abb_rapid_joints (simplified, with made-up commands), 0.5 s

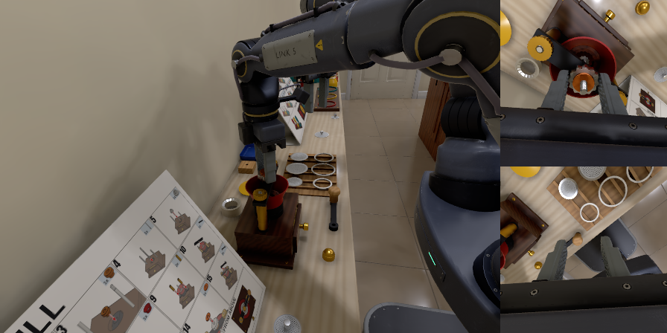R joints -29 15 -15 92 -16 79 56, 427 -176 1052, 0 0 -100, -60 -80 0, 42. L joints -14 42 20 74 -31 79 -107, 516 40 981, 0 0 -100, -55 84 0, 37. Torso joints 461. Base. Camera 394 531 1285, 26 -83 -50, -96 -25 -9
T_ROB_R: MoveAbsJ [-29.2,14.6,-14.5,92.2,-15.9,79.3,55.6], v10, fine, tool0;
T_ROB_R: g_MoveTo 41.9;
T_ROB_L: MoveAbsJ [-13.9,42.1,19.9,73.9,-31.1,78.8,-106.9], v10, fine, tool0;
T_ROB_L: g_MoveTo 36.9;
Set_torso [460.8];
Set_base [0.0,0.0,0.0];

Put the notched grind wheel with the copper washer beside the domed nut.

T_ROB_R: MoveAbsJ [-29.2,14.6,-14.5,92.0,-15.9,79.4,55.5], v10, fine, tool0;
T_ROB_L: MoveAbsJ [-21.5,41.1,6.9,74.2,-23.3,75.9,-49.4], v150, fine, tool0;
T_ROB_L: g_MoveTo 27.3;
Set_base [0.2,0.1,0.0];
